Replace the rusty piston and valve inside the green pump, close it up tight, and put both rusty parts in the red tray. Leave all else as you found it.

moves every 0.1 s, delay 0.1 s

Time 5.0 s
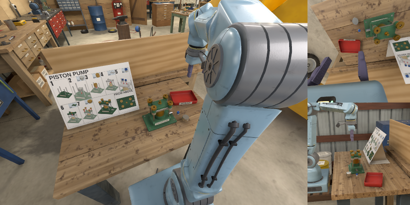C543 R541566367500600500407500464072e531514285

hold
B495500500
B483500500
B467500500
B455500499
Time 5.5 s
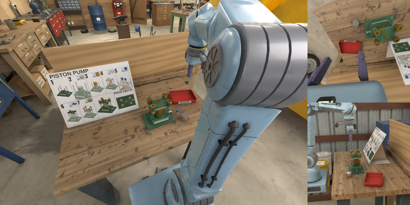C543 R541567367500600499407500464072e530514287

B450500499
B452500500
B461500500
B475500500
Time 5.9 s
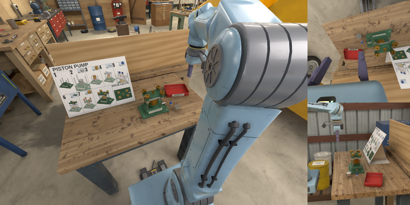C543 R541566367500600500407500464072e530514288

hold
hold
hold
hold
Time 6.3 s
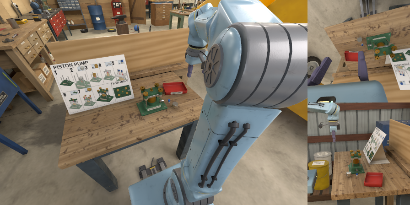C543 R541566367500600500407500464072e531514285

hold
R499500500500501500500
R497501501500506500500
R494503502500514500500
R488507503500526500500
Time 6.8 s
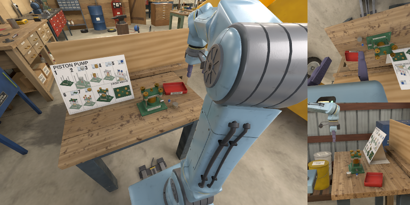C543 R541566367500600500406500467072e531514285

R483509504500536500500
R481510505500541500500
R481510505500542500500
R480510505500542500500
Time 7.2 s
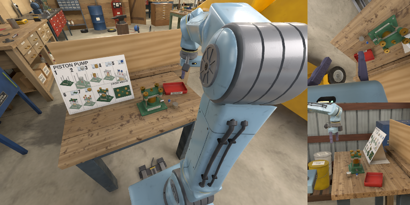C543 R534570369500600500401500516072e529514287

R481510505500542500500
R481510505500542500500
R481509505500542501500
R481509505501542501466
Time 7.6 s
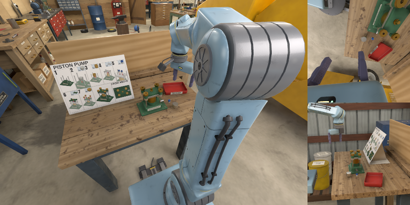C543 R526574371501600500430501572072e528515289

R481511505500543500500
R480512505500542500500
R480512506500543500500
R481511505500543501500
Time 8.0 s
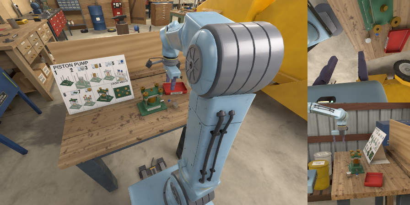C543 R517579373500600500486500599048e525515292

R481513505500542501500
R481513505500543500500
R480513505500543500500
R480514506500545501500
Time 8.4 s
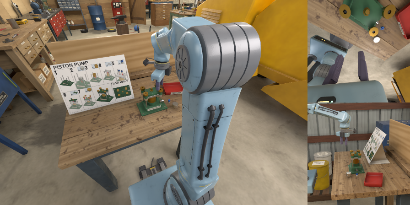C543 R509585376500600500549500587038e522516297

R480514505500545501500
R480513505500544500500
R479513505500544500500
R482512505500539500500
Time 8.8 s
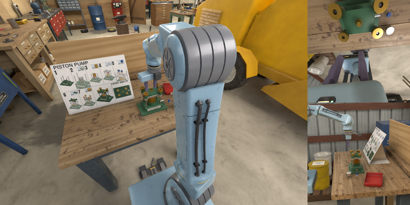C543 R500591378500600500592500538038e516518301

R488509503501528500500
R493506502501516500500e489502500
R497504500500507501500
R499503500
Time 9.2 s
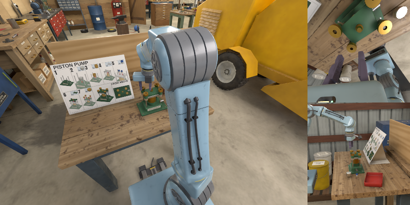C543 R494595380500600500600500495038e511520303

R501502500500500500500
hold
hold
hold
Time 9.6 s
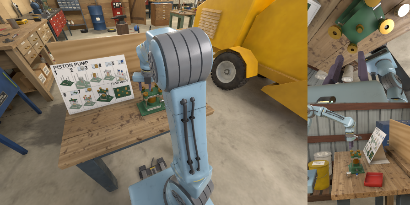C543 R494596380500600500600500494038e510520303

R500505500
R500510500
R500516500
R500518501
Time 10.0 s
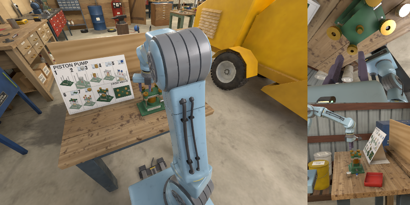C543 R494598380500600500600500494038e510520304

R498513501
R497508500500500500480
hold
hold
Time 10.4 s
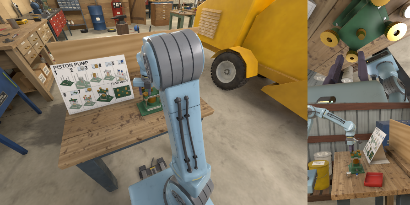C543 R493604380500600500600500494035e508521306

hold
hold
hold
R500500500500497500500e496501499
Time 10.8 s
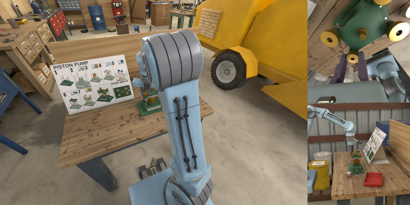C543 R493604380500600500600500494027e507521306

R500500502500481500500
R499500504500464500500
R498500505500454500500
R497499505501451500500
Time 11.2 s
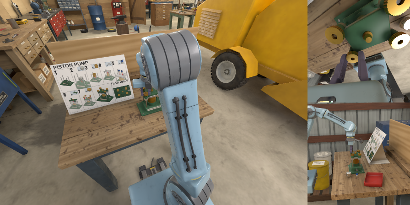C543 R493604381500600500598500522027e507521306

R496499505501448500500
R495499504500447500500
R495499503500446499500
R494499502501446499500
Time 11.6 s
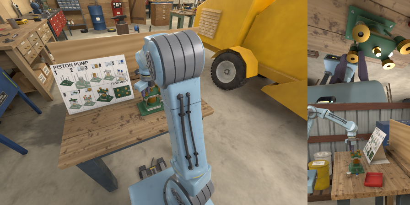C543 R491604383500600500555500584027e510522309

R494499501501447500500
R494499499500447500500
R494499498500446500500
R495499497500447500500
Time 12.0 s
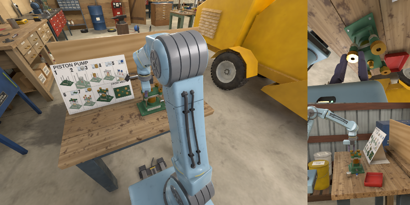C543 R489604384500600500476500597027e512522311

R495499496501447500500
R496499495501445500500
R497499495501445500500
R498499494500446499500
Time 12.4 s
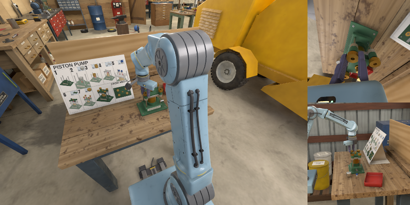C543 R487604382500600500413500550027e514522311

R500499494500446499500
R501499494500447500500
R502499495500448500500
R503499495501449500500
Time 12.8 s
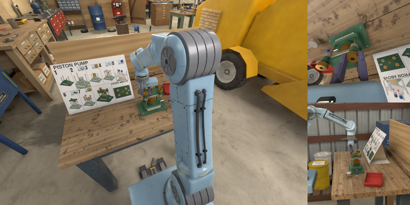C543 R486604379500600500404500471027e517521310

R504499496501449500500
R504499497500448499500
R505499498500449499500
R505499499501451500500e510499501
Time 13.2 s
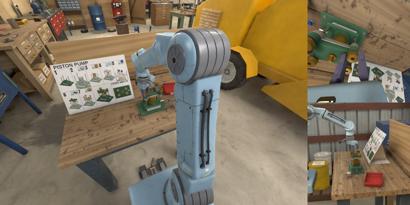C543 R488604377500600499453500412027e521520309

R505500500501451500500
R505500501501451500500
R505500502500450500500
R504500503500451500500
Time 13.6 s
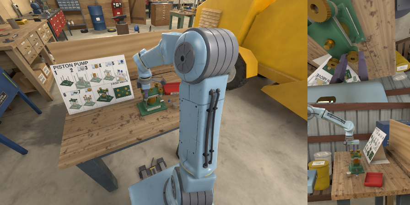C543 R490604377500600500516500401027e525520310

R504500504500451500500
R503500504500451500500
R502500505500448499500
R501500505500456499500
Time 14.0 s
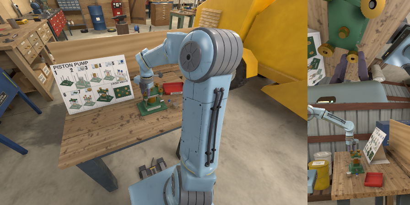C543 R492604379500600500584500446027e528521312

R500500503500471500500
R500500502500482500500
R499500501500487500500
R499500501500487500500
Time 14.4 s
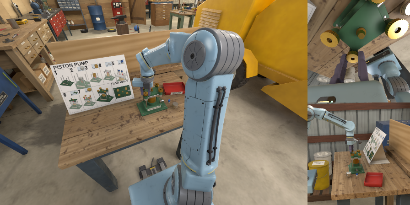C543 R493604380500600500600500492027e530522314

R499500501500487500500e507503505
R499500501500487500500e517506511
R499500501500491500500e518506512
R500500500500496500500
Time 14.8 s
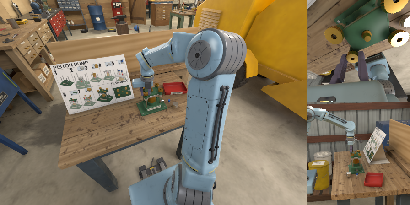C543 R493603381500600500599500512027e534523316

R499500500
hold
R499500500500500500510
hold
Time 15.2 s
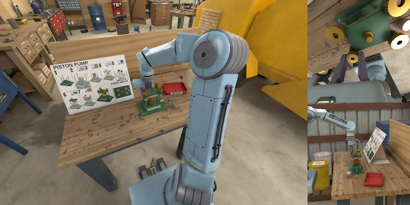C543 R493604381500600500599500516027e536523318

hold
hold
R499500500500501500500
R501500499500508500500
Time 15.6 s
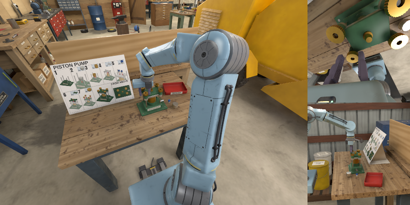C543 R493604381500600500599500516037e536523318

R503500498500520500500
R503500495500533500500
R501500493500545501500
R498500493500550501500
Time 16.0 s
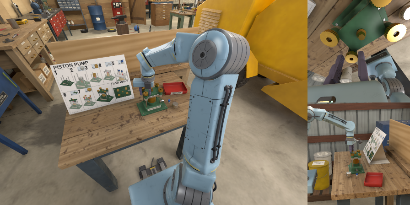C543 R494604380500600500600500496037e535522315

R496500493500551500500
R495500494500550500500
R495499495500550500500
R494500497500549500500
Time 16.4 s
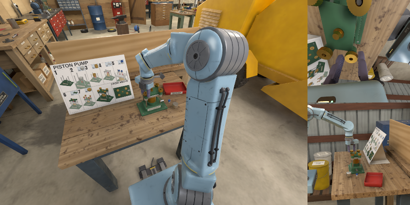C543 R492604377500600500563500423037e530521311

R492500498500550500500
R492500499501550500500
R493500500501550500500
R493500502500550501500
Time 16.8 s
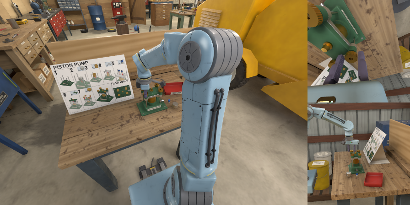C543 R489604376500600500493500400037e526520310

R493500504500551501500
R493500505500551500500
R494500505500552500500
R496500507500552500500
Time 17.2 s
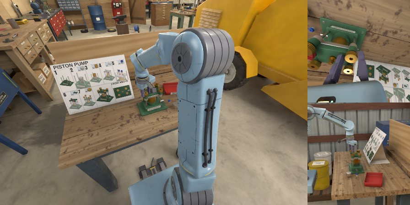C543 R486604378500600500426500433037e522521311

R498500508500552500500
R499500508500553500500
R500500508500555501500
R502500508500555501500
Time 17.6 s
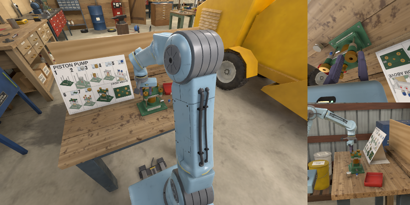C543 R485604380500600500400500494037e518522312

R504500508500554500500
R505500506500555500500
R507500505500555501500
R508500504500554501500e499500500
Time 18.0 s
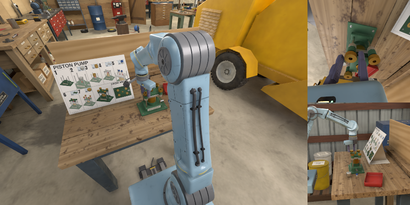C543 R487604384501600500437500578037e515522313

R508500502500554500500
R508500500500555500500
R508500498500555501500
R508500497500554501500
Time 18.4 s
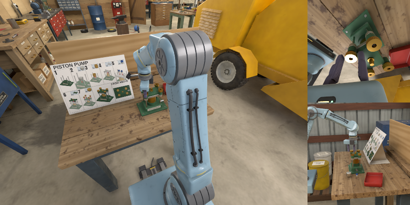C543 R490604385500600500514500599037e514522312

R506500496500552500500
R506500495500553500500
R505500493500553501500
R503500493500550501500
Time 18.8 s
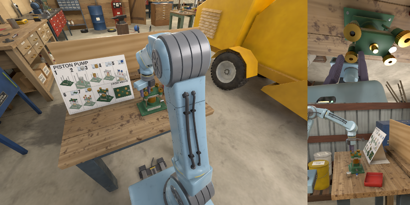C543 R493604383500600500581500558037e512521309

R501500495500536500500
R500500497500520500500
R498500498500513500500
R498501498499511500500e490501497
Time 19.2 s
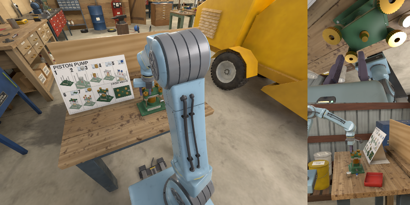C543 R494604381500600500600500507037e511521306

R498501499500508500481e485502496
R499500499500504500500
hold
hold
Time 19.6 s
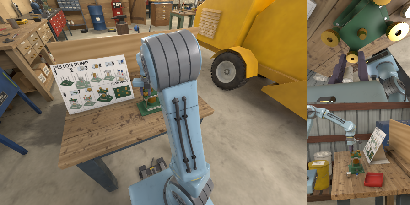C543 R493604380500600500600500494028e507521305

hold
hold
hold
hold
R500499502500481500500
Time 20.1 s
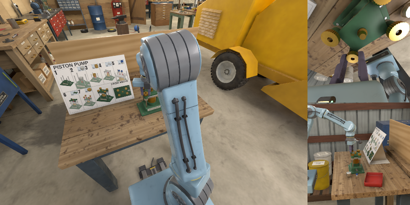C543 R493604380500600500600500494027e507521305

R500499505500462500500
R499499505500453500500
R498499505501451500500
R496499505501448500500
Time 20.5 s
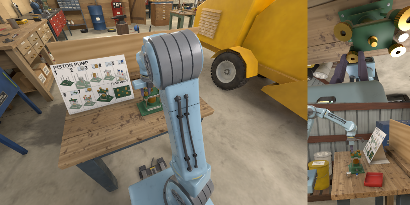C543 R492604382500600500588500547027e508522307

R495499504500447500500
R495499503500446499500
R494499502501445499500
R494499501501446500500
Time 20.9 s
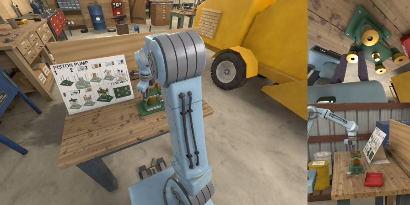C543 R490604384500600500526500596027e510522309

R494499500500447500500
R494499498500447500500
R495499497501446500500
R495499496501446500500
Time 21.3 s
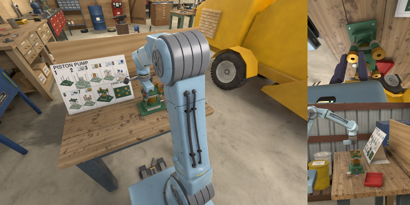C543 R488604383500600500448500585027e512522311

R497499495500447500500
R497499495500446500500
R499499494500447500500
R500499494501446500500
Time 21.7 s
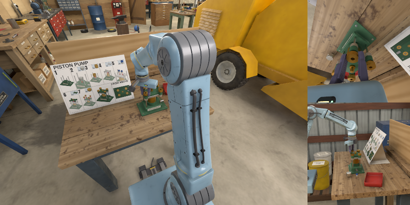C543 R486604381500600500402500522027e515522311

R501499494501446500500
R502499495500447499500
R503499495500449499500
R504499496500448499500
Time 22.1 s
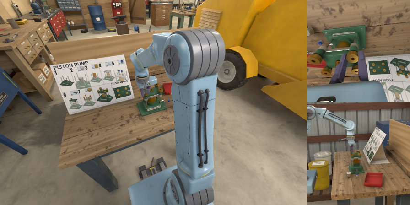C543 R487604379500600500417500445027e518521310

R505499497501448499500
R506499498501449500500
R506499499501450500500
R506499500501450499500
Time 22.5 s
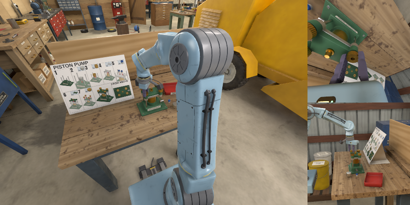C543 R489604377500600500470499405027e522520309

R506499501501450499500
R505499502500451500500
R505499503500450500500e511501505
R505499504500450500500
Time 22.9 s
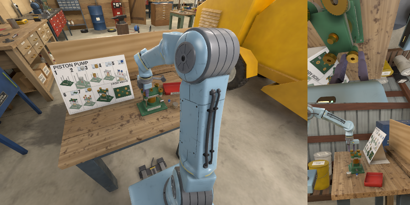C543 R491604378500600500551500414027e525520310

R504499505500451500500
R503499505500449500500
R502499505500456500500
R501499503500472499500
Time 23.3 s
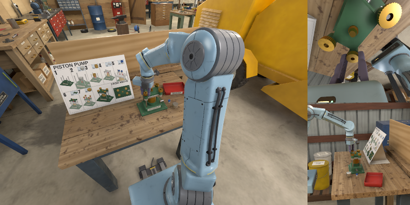C543 R493604379500600500596500472027e529521312

R500499502500483499500
R500499502500487500500
R500499502500487500500
R500500502500487500500e508503505
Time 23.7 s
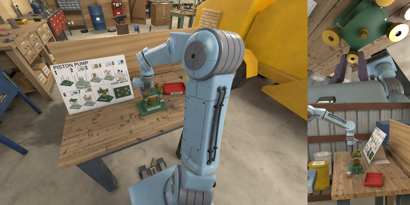C543 R493603380500600500600500500027e530522314

R500500502500487500500e518506512
R500500501500491500500e518506511
hold
hold
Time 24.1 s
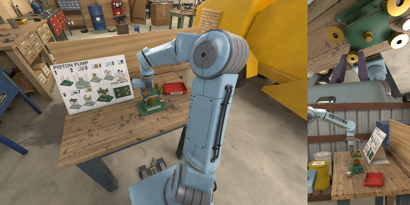C543 R493603381500600500599500516027e536523317

R500500500500500500510
hold
hold
hold
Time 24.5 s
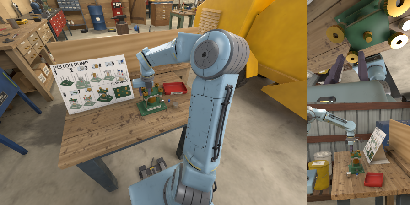C543 R493603381500600500599500516037e536524318

hold
R501500499500509500500
R504500497500521500500
R503500495500534500500
R500500493500545500500
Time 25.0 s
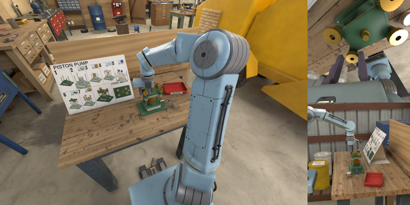C543 R494603380500600500600500501037e536523316

R497500493500549500500
R496500493500551500500
R495500494500551500500
R494499496501550500500
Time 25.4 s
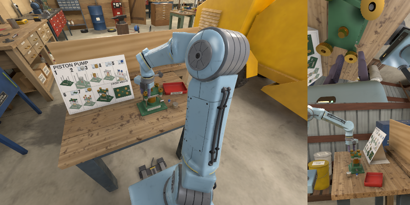C543 R493603378500600500576500435037e531521312

R494499497501549500500
R493500498500550500500
R492500499500549501500
R492500501500549500500
